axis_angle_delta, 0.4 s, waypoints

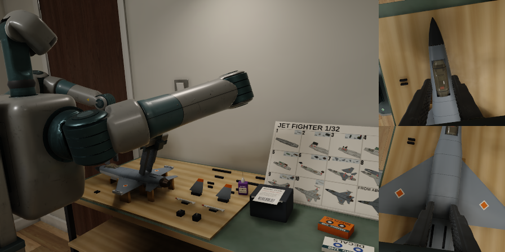R 494 18 901, 0 38 -93, 100 -1 0, 30. L 496 221 916, 0 0 -100, 100 0 0, 38. Base. Camera -350 -816 1315, 80 57 -20, 57 -82 -6

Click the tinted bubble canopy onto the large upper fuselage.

right position: 0.0 -0.1 -0.4; rotation: -0.82 0.48 0.30 0.3
left position: -0.1 -0.2 -0.3; rotation: 0.99 0.11 0.00 0.4; gripper: 0.0
base: 0.0 0.0 0.0
